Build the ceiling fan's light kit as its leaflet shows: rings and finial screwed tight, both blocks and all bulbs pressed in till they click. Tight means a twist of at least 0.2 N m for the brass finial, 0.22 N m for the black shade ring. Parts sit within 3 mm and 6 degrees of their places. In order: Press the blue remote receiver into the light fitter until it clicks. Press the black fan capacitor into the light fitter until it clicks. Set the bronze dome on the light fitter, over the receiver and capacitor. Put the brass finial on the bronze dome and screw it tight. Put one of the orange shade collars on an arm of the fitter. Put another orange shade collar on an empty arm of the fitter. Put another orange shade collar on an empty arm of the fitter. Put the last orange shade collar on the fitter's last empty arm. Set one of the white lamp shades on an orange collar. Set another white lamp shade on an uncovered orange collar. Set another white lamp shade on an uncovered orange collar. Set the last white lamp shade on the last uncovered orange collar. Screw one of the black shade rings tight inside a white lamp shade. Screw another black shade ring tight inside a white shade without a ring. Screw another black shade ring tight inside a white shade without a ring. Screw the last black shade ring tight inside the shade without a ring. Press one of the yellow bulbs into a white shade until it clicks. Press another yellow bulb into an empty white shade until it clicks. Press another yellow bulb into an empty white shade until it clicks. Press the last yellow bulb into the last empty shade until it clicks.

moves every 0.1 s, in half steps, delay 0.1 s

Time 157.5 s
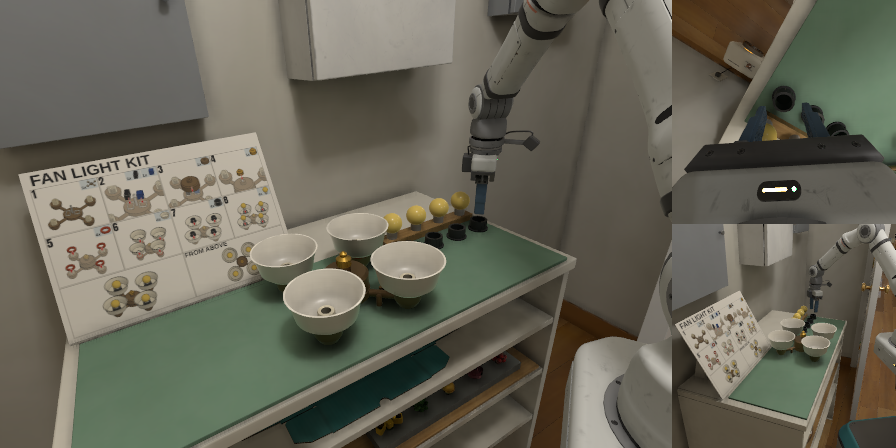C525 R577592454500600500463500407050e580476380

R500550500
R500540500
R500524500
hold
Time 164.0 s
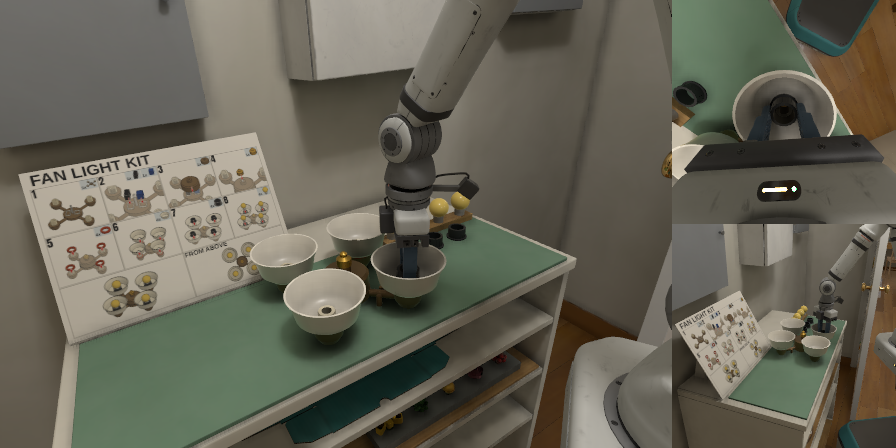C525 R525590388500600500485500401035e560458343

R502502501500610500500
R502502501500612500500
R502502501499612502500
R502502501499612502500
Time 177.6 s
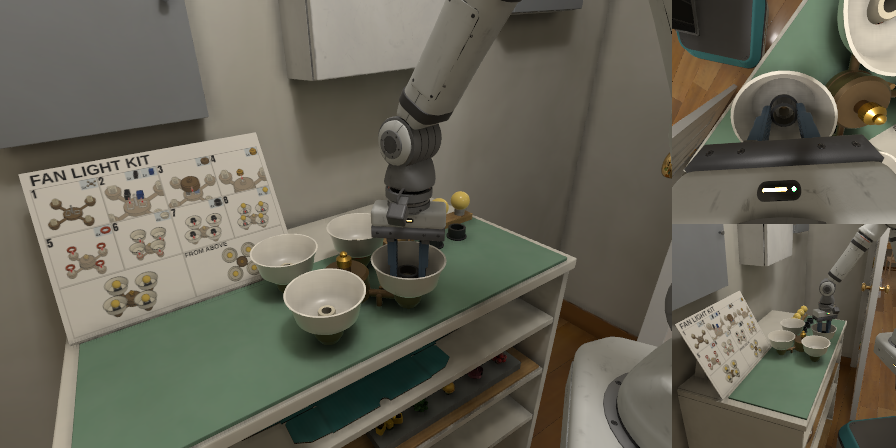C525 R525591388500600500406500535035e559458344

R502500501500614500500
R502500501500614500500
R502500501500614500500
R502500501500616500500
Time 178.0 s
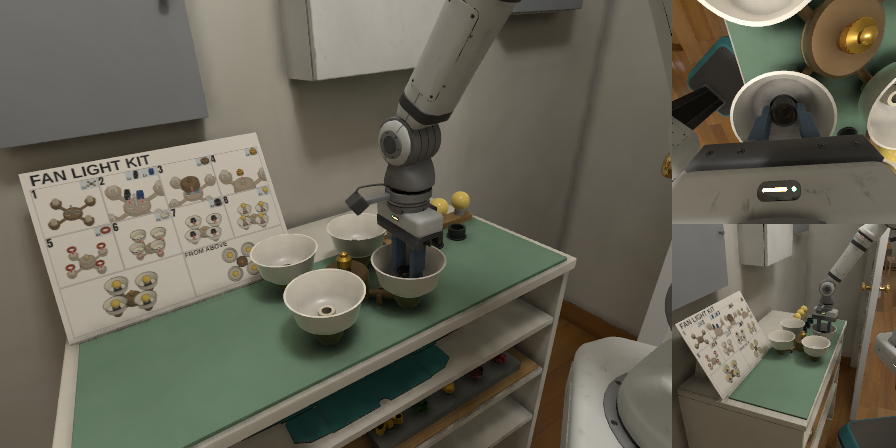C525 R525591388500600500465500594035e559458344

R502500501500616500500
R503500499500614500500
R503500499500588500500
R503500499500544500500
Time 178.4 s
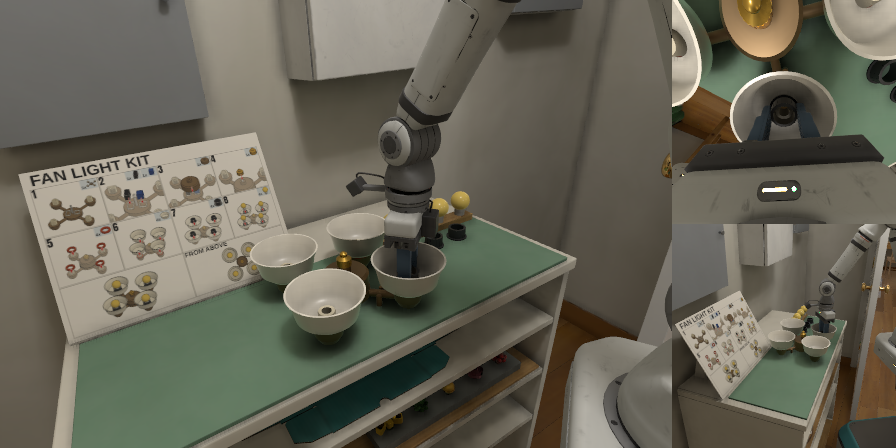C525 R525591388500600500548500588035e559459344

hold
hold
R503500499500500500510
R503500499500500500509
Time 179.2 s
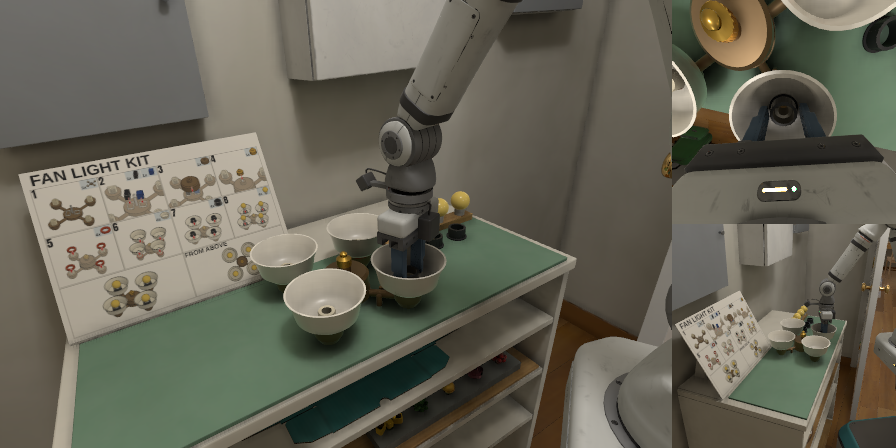C525 R525592388501600500564500577044e559459344

R500498500500412500500
R500498500500392500500
R500500500500388500500
R500500500500388500500
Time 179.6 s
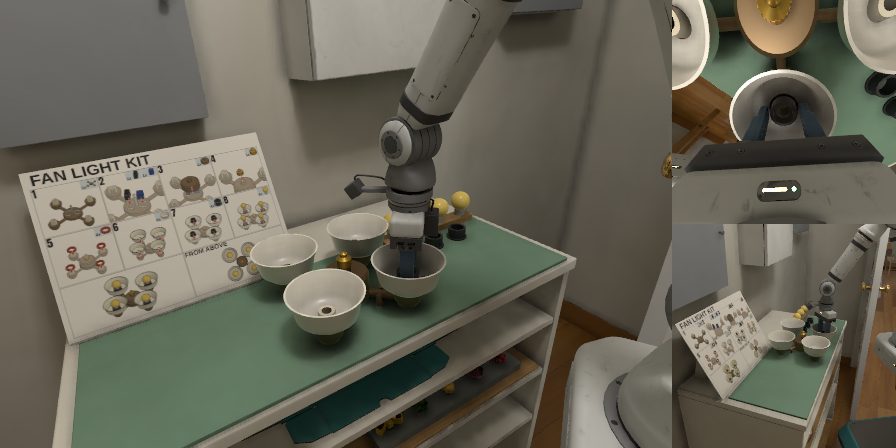C525 R525591388501600500514500599044e559458344

R500500500500388500500
R500500500500388500500
R500500500500388500500
R500500500500388500500
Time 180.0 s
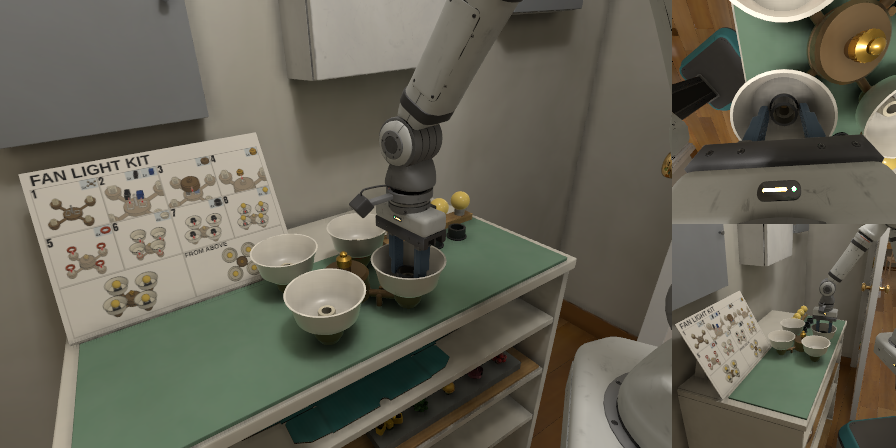C525 R525591388500600500436500577044e559458344

R500500500500388500500
R500500500501388498500
R500500500501388498500
R500498500500388500500
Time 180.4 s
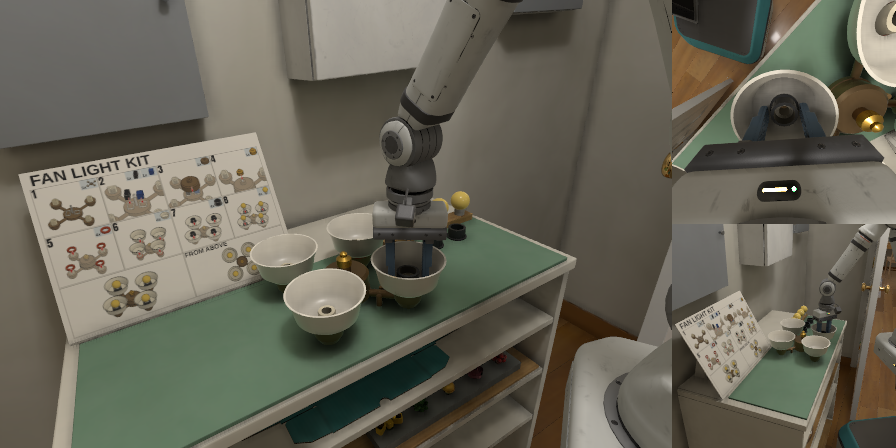C525 R525592388500600500400500504044e559458344

R500498500498388499500
R500500500500388500500
R500500500500388500500
R500500500500390500500
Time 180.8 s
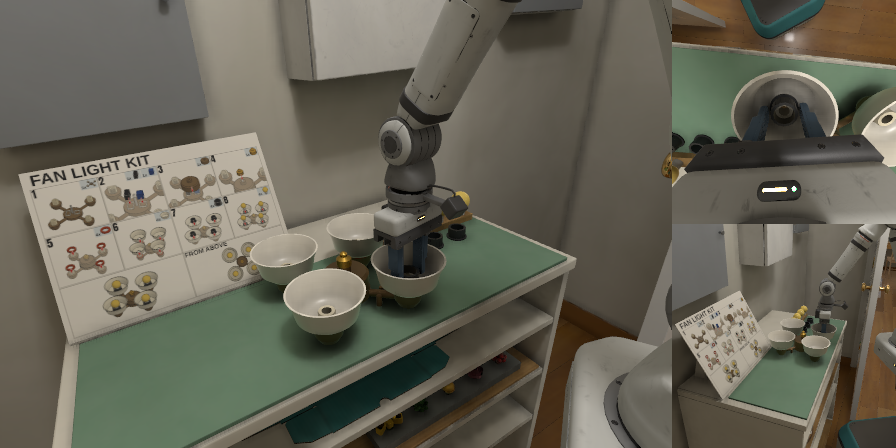C525 R525592388500600500430500428044e559459344

R500500500500388500500
R500500500500388500500
R500498500500396500500
R500498500500434500500
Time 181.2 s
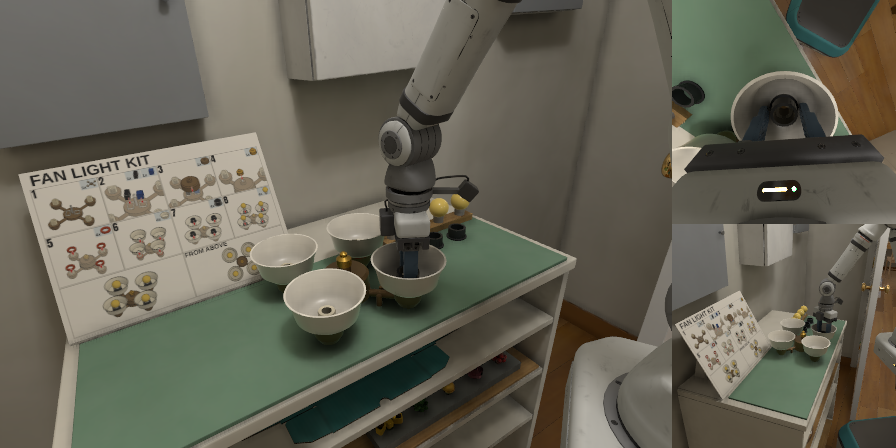C525 R525592388500600500506500400044e559459344

R500500500
hold
hold
R500500500500500500460
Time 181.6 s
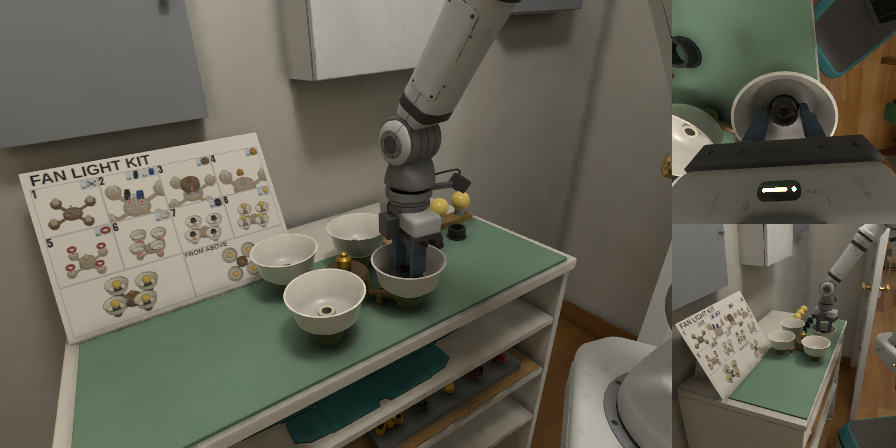C525 R525591388500600500535499406044e559459344

R500500500500500500460
R500500500500500500460
R500500500502500501490
R500500500502508501490
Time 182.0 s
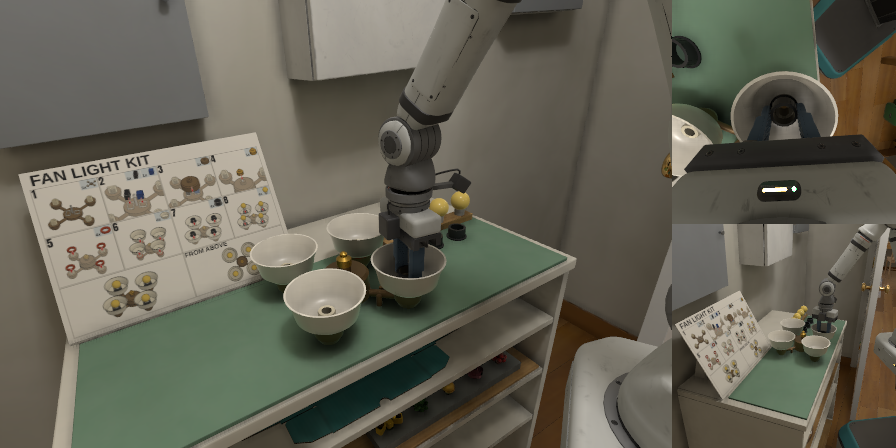C525 R525592388500600500535499406035e559459344

R500500500500548500490
R500500500500592500500
R500500500500612500500
R500500500500616500500
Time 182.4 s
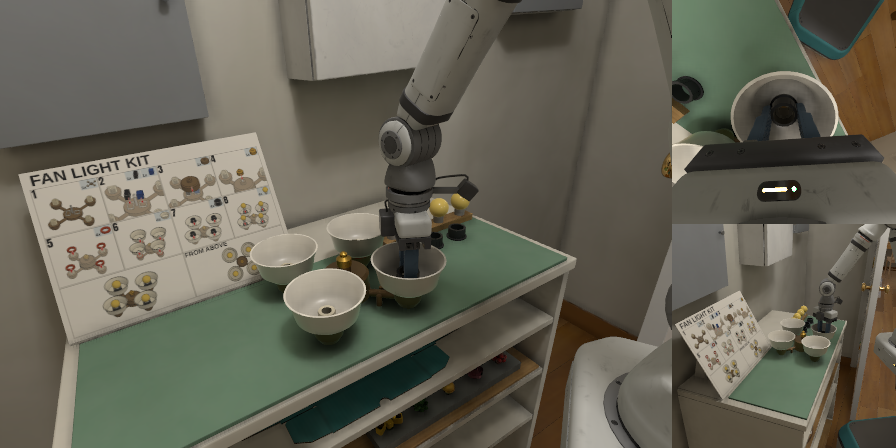C525 R525592388500600500490500401035e559459344

R500500500500618500500
R500500500500618500500
R500500500500616500500
R500500500500616500500
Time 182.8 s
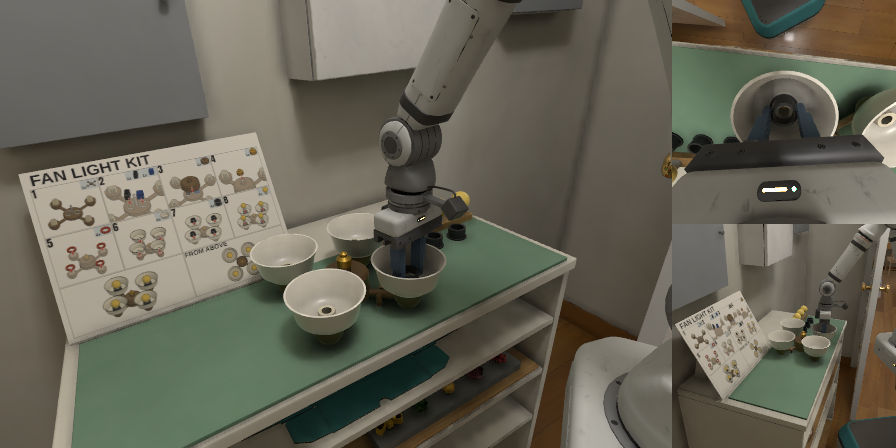C525 R525592388500600500417500444035e559459344

R500500500500616500500
R500500500500616500500
R500500500500618500500
R500498500500618500500
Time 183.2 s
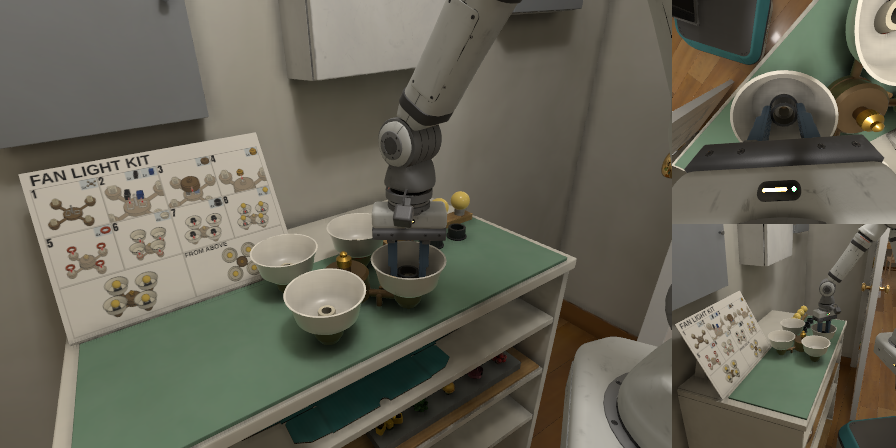C525 R525592388500600500404500527035e559459344

R502498501500616500500
R502498501500616500500
R502498501500618500500
R502498501500618500500
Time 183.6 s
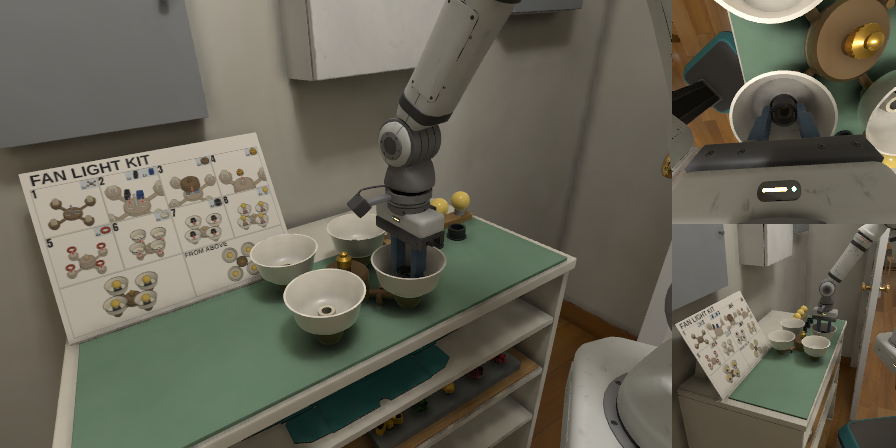C525 R525592388501600500459500591035e559459344

R502498501500616500500
R502498501500608500500
R500498500500568500500
R500498500500528500500
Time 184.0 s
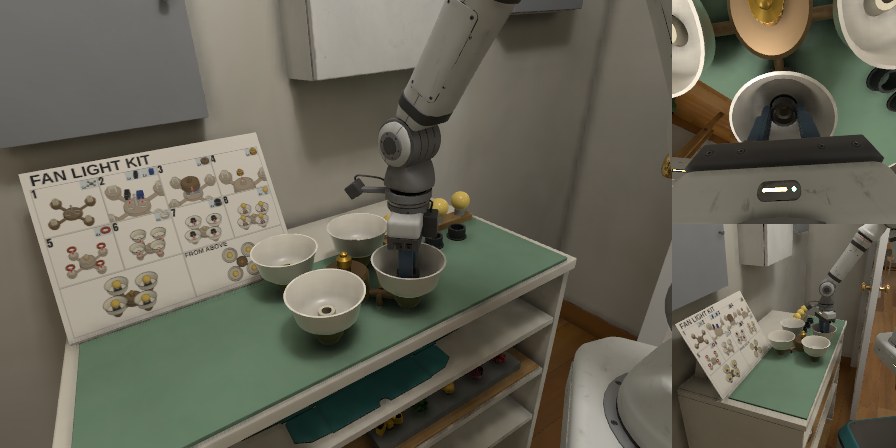C525 R525592388501600500536500593035e559459344

hold
R502498501
R502498501500506500500
R502498501500518500500
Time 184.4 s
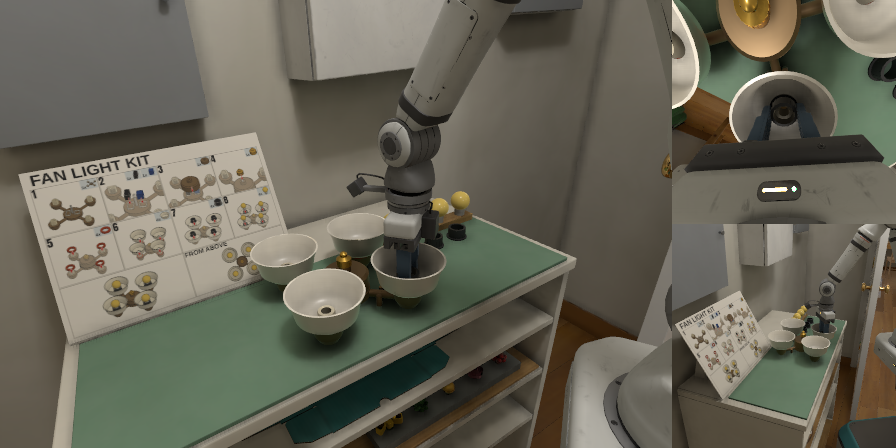C525 R525592388501600500541500591035e559459344

R502498501500530500500
R501498503500526500500
hold
hold
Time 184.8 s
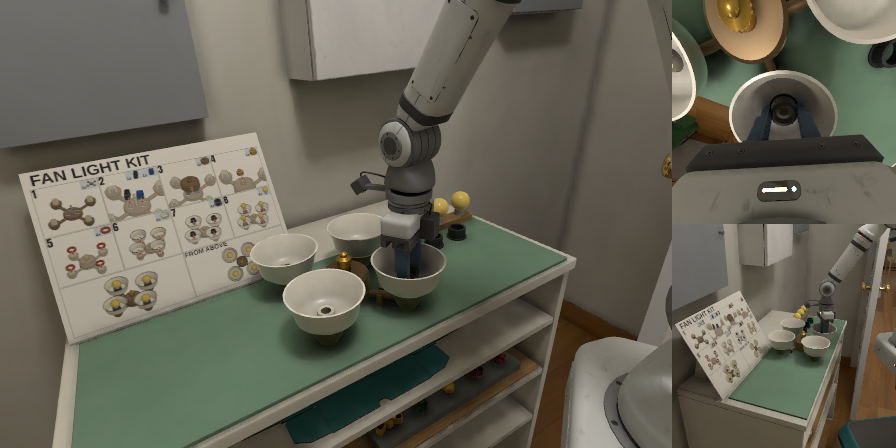C525 R525592388501600499552500585035e559459344

R501498503502504501510
R501498503502504501509
hold
hold
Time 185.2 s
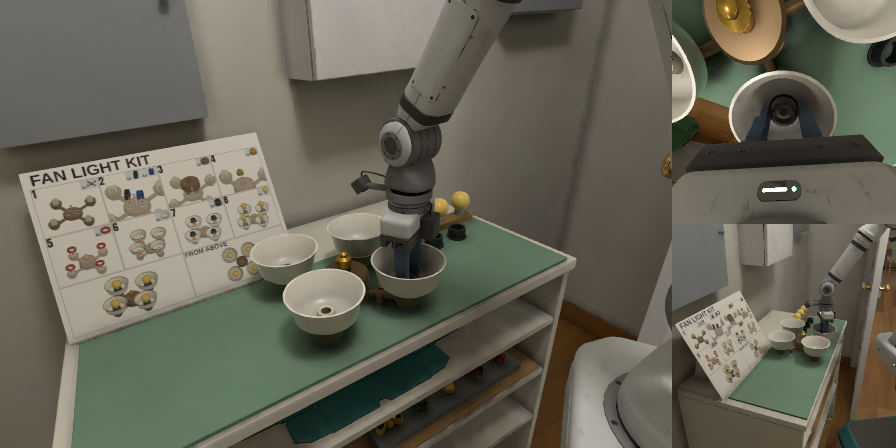C525 R525592388500600500553500585043e559459344

R500500500
hold
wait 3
R500474500500500500506
R500446500
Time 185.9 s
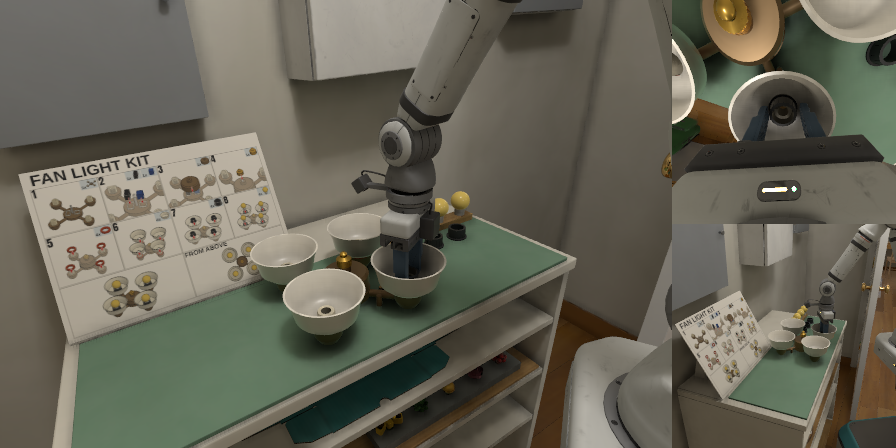C525 R525592388500600500554500584044e559459344

R505420504500492500500
R509408515500482500500
R522416536498456499500
R535436554498430499500
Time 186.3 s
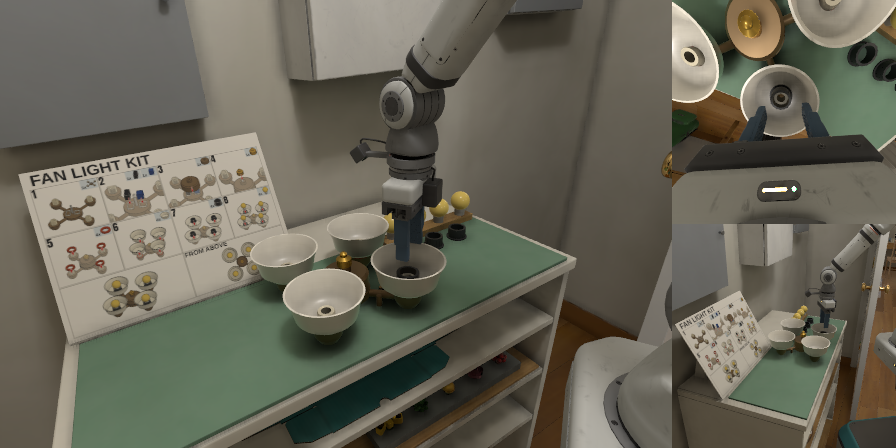C525 R526576389500600501548499588050e567454335

R545474572500412500500
R551506579500404500500
R552522581501400498500
R549524582501400498500
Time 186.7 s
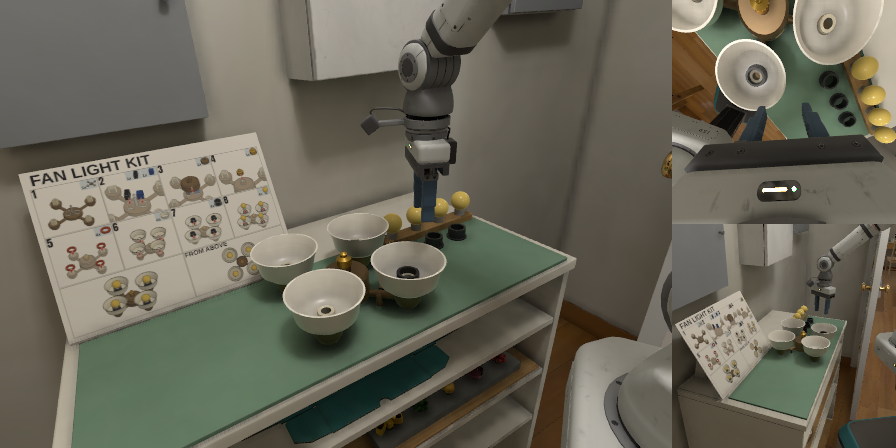C525 R535569403500600500490500599050e570455338

R550524581502400501500
R553526579502398501500
R553526579503398499500
R551524579501400498500
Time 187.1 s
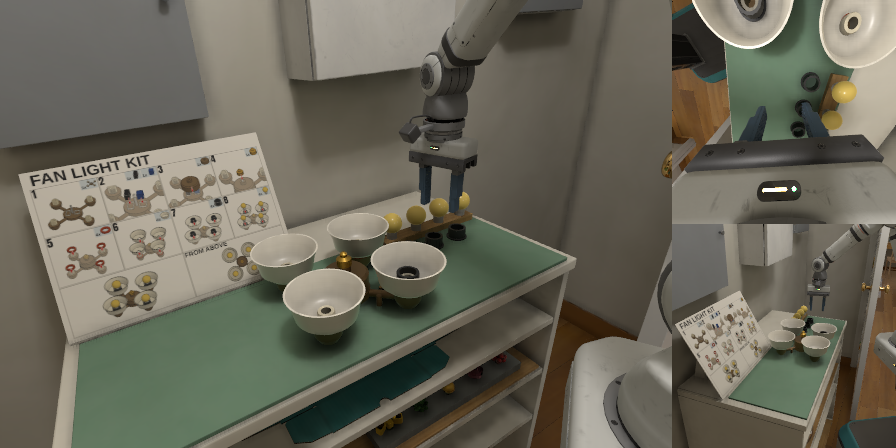C525 R546574421500600500425500566050e570459351

R550524581501400498500
R549528578502402501500
R543540567502414501500
R534552552501432498500
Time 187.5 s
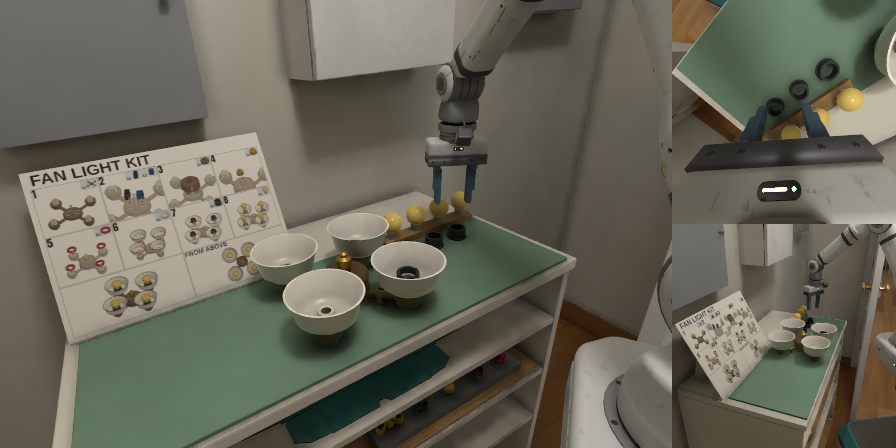C525 R557580438500600499400500497050e572466365

R519552532501460498500
R508542512503484499500
R502524501502496501500
R501510498
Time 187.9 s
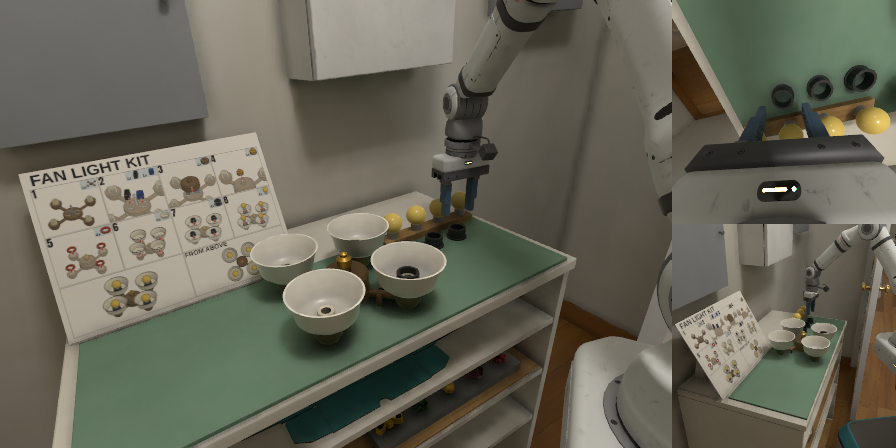C525 R562590445500600499407500465050e573472375

R500504500500500500500
hold
R500500500
hold
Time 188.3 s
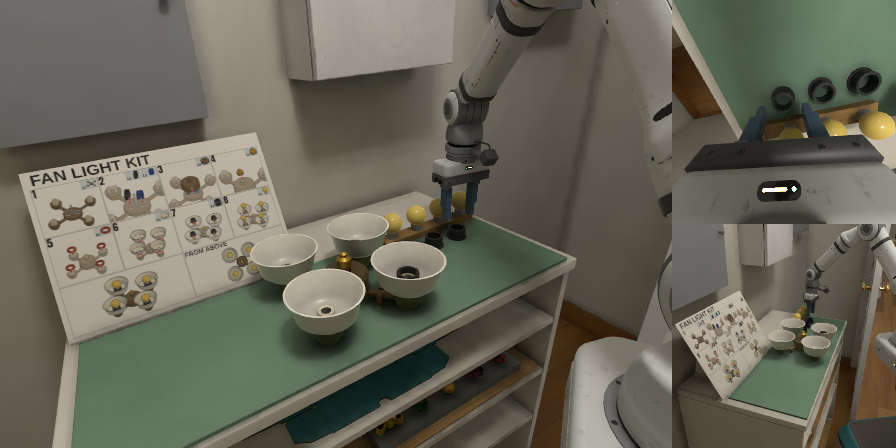C525 R562592445500600500407500464050e573473375

hold
R502520501
R501542503501500498500
R501548503
R500540500
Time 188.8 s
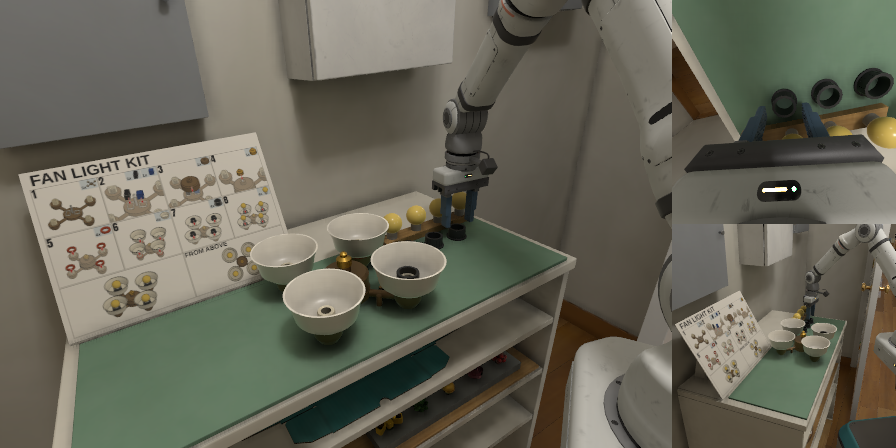C525 R562598446501600500407500464050e573475378

R501524498
hold
hold
hold
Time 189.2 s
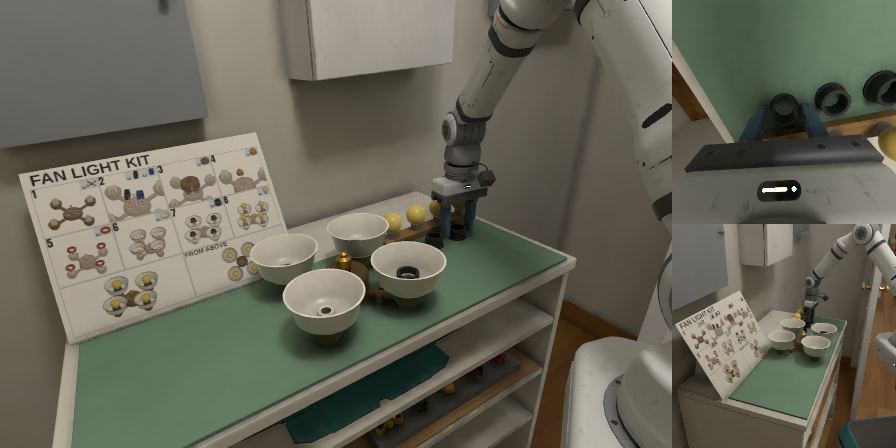C525 R562602446501600500407501464050e572478381

hold
R500500500500500500460
R500498500500500500460
R500498500500500500460
R500500500500500500460
R500500500500500500490
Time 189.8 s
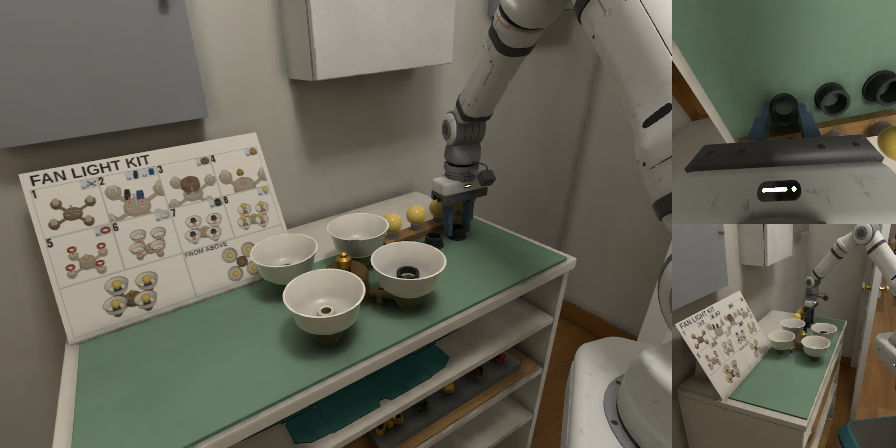C525 R562602446501600500407501464036e572478380

R500500500500500500490
R500500500500500500490
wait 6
R500472500500498500500
R494442498500492500500
R480416491502470501500
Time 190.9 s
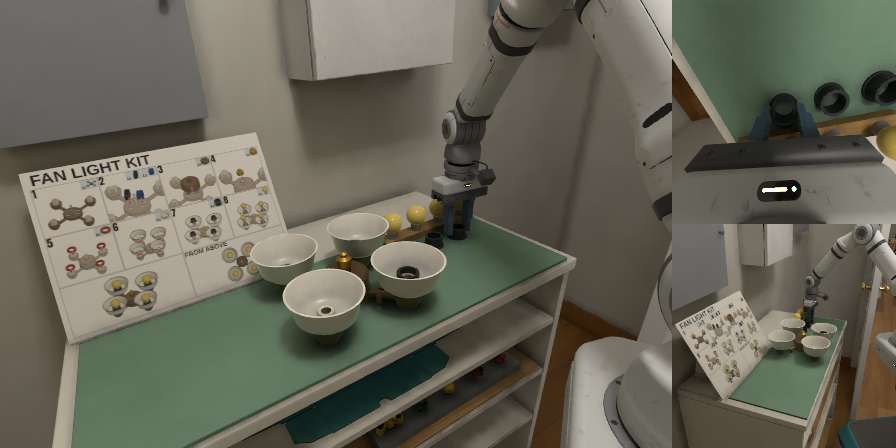C525 R562600446501600500407500464035e572477379

R463410484500442500500
R447430477500418500500
R436458472500402500500
R432476471498394499500
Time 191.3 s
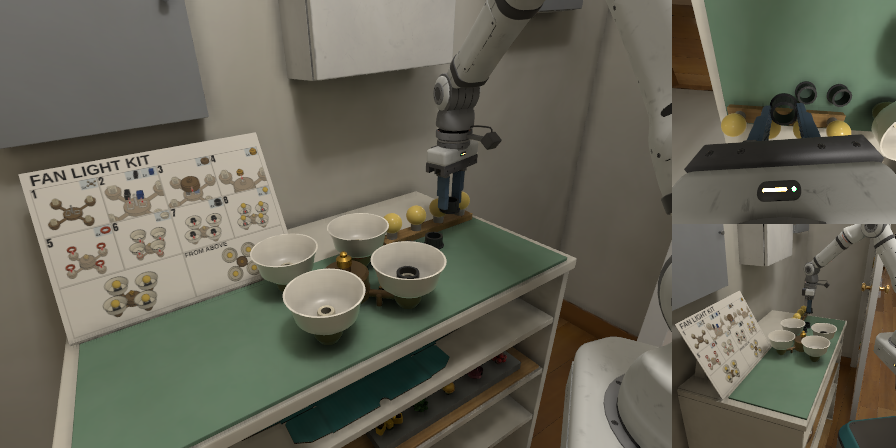C525 R555583442500600501428501431035e571469369

R432482471498392499500
R432484471500392500500
R432484471500394500500
R432484471500394500500
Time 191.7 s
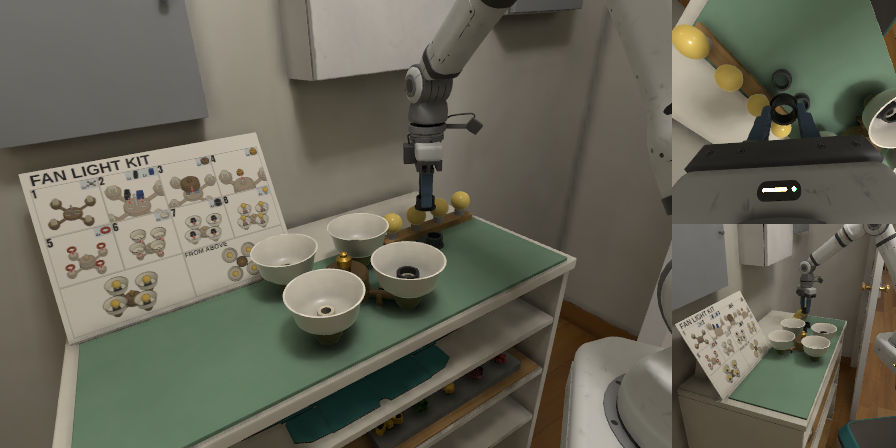C525 R540578436501600500500500400035e565467364

R431484472499392502500
R432484471499392502500
R432484471500392500500
R432484471500392500500
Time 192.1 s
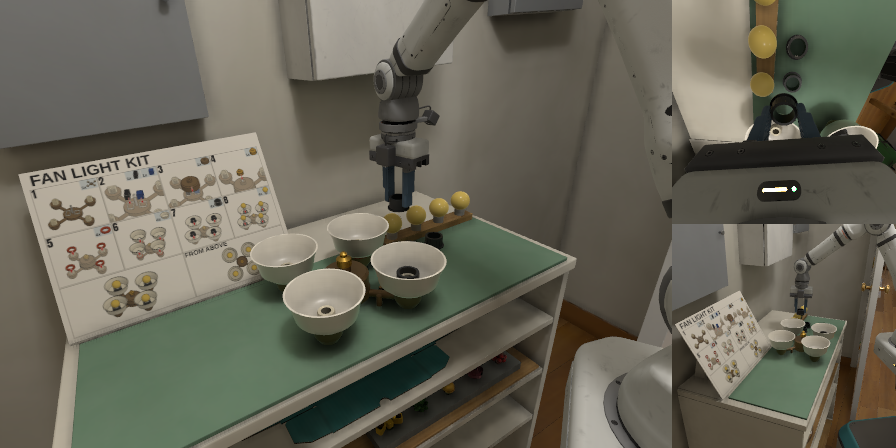C525 R526575430500600500572500431035e560466360

R432486471500394500500
R436492472499400502500
R443502475499410502500
R465514485500440500500
